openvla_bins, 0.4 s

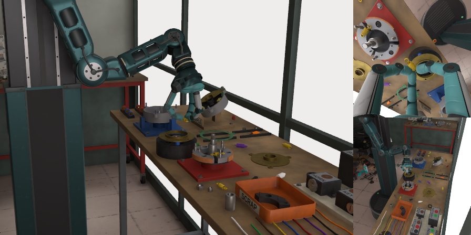R 31 9 1345, -2 97 26, -63 -21 75, 5, tips 0 -9 137, 16 9 136, -4 2 137. Base. Camera 480, 2 -97 -26

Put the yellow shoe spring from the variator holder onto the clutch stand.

160 158 93 127 197 147 0 128 128 128 128 128 128 128 128 128 128 128 128
